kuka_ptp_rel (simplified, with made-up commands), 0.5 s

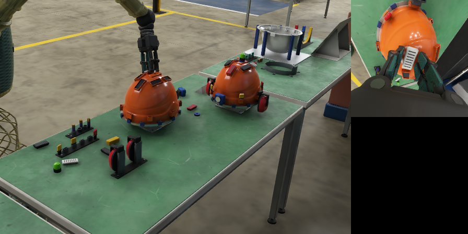R joints 140 16 14 98 -59 -64 14, 775 -343 235, -2 -48 -88, 42 -80 43, 36. Torso joints 586. Base. Camera 242 -2090 875, 32 84 -43, 94 -33 5

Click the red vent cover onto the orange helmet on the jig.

PTP_REL {A1 0.22, A2 0.28, A3 1.45, A4 -2.53, A5 2.18, A6 -1.92, A7 -3.02}
GRIP(42.4)
